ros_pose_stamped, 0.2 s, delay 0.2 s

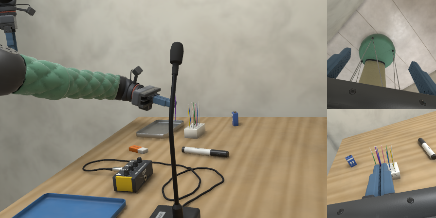R 927 -317 100, 70 -67 -25, -69 -72 0, 2. L 443 37 306, 0 0 -100, 0 -100 0, 110. Camera 579 -1492 369, 26 94 -23, 96 -28 -8
right_pose: {position: {x: 0.9269, y: -0.3173, z: 0.0998}, orientation: {x: 0.736, y: -0.293, z: 0.567, w: 0.228}}
right_gripper: {position: 0.0016}
left_pose: {position: {x: 0.4428, y: 0.0366, z: 0.3063}, orientation: {x: -1.000, y: 0.000, z: 0.002, w: 0.001}}
left_gripper: {position: 0.1100}

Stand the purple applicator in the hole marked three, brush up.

right_pose: {position: {x: 0.9515, y: -0.3452, z: 0.0934}, orientation: {x: 0.710, y: -0.285, z: 0.598, w: 0.238}}
right_gripper: {position: 0.0050}
left_pose: {position: {x: 0.4429, y: 0.0365, z: 0.3062}, orientation: {x: -1.000, y: 0.000, z: 0.002, w: 0.001}}
